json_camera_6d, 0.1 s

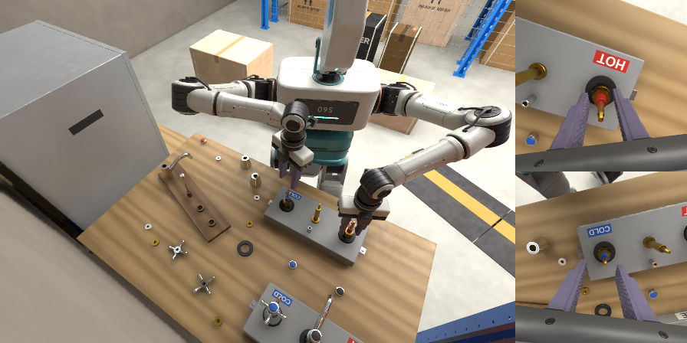R 102 26 854, 3 63 78, 59 61 -52, 46. L 300 191 846, 2 63 78, 99 7 -8, 38. Base. Camera 870, -3 -63 -78
{"right": {"position": [0.102, 0.026, 0.854], "rotation": [0.804, -0.475, 0.357, 0.594, 0.614, -0.519], "gripper": 0.046}, "left": {"position": [0.300, 0.191, 0.846], "rotation": [0.103, -0.776, 0.622, 0.994, 0.067, -0.081], "gripper": 0.038}, "base": [0.000, 0.000, 0.000]}

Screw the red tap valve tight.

{"right": {"position": [0.102, 0.026, 0.854], "rotation": [0.804, -0.476, 0.357, 0.594, 0.614, -0.519], "gripper": 0.046}, "left": {"position": [0.300, 0.191, 0.846], "rotation": [-0.045, -0.777, 0.628, 0.999, -0.053, 0.006], "gripper": 0.018}, "base": [0.000, 0.000, 0.000]}
